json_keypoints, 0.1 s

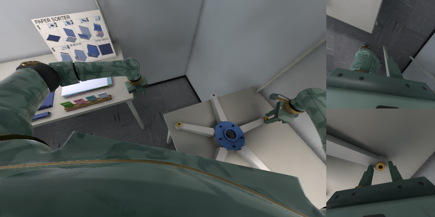R 458 -526 43, 0 0 -100, 93 -37 0, 42. L 461 221 68, 0 -1 -100, 63 -78 1, 42. Base. Camera 115 12 616, 45 9 -89, 19 -98 0
{"right": {"points": [458.1, -526.2, 162.6, 429.3, -514.5, 42.6, 487.0, -537.5, 42.6]}, "left": {"points": [461.3, 222.2, 187.7, 480.8, 197.2, 67.9, 441.8, 245.1, 67.5]}, "base": [0.0, 0.0, 0.000]}

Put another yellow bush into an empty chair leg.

{"right": {"points": [458.5, -526.2, 172.1, 429.6, -514.6, 52.1, 487.5, -537.5, 52.1]}, "left": {"points": [461.1, 222.2, 187.7, 480.7, 197.2, 68.0, 441.8, 245.1, 67.5]}}
